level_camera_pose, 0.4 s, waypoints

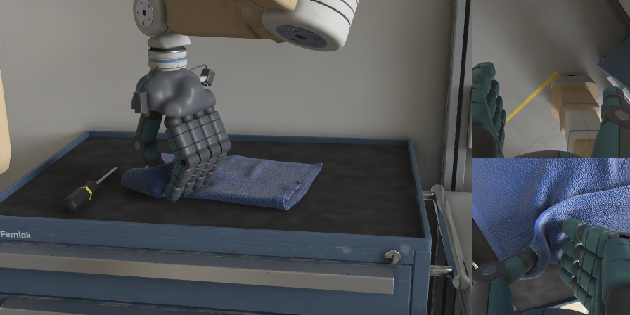R -110 376 1033, 1 100 -2, 83 -2 -55, 28, tips 0 -26 178, 43 27 183, 14 27 183, -14 27 183, -43 27 183. L -932 310 862, 0 100 0, 82 0 57, 156, tips 0 97 180, 43 -93 183, 14 -93 183, -14 -93 183, -43 -93 183. Camera 407, -1 32 95, 100 3 0
R472594508501600498583498445028t500500500i500500500m500500500r500500500l500500500 L267577465500600500582500557156t500500500i500500500m500500500r500500500l500500500

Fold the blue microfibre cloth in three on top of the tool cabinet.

R473593508500600498584499446035t500493502i500502501m500502501r500502501l500502501
